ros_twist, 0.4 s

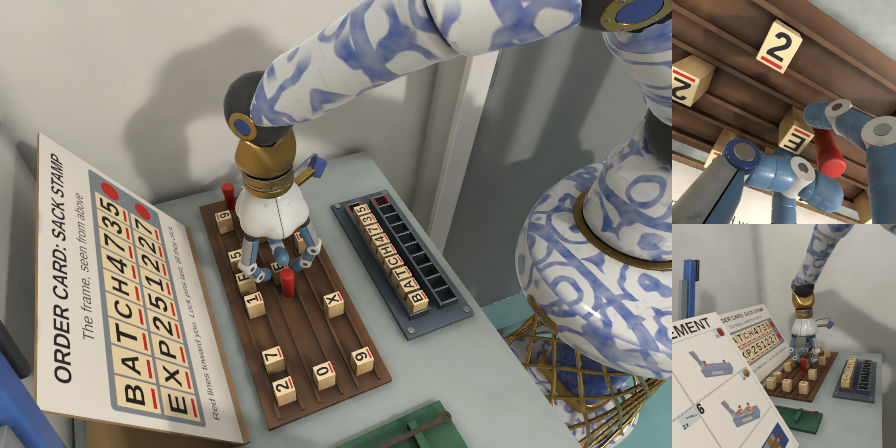R 520 -181 40, 0 -1 -100, 4 100 -1, 37, tips 0 29 102, 22 13 147, -22 12 146. Base. Camera 627 233 568, -29 -62 -73, -91 42 1

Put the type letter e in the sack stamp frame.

twist: {linear: {x: 0.000, y: 0.000, z: 0.000}, angular: {x: 0.00, y: 0.00, z: 0.00}}
gripper: {position: 0.029}
thumb: {thumb_x: 0.000, thumb_y: 0.000, thumb_z: 0.000}
index: {index_x: -0.014, index_y: -0.009, index_z: 0.000}
middle: {middle_x: 0.012, middle_y: -0.008, middle_z: 0.002}
cmd_vel: {linear: {x: 0.000, y: 0.000}, angular: {z: 0.000}}
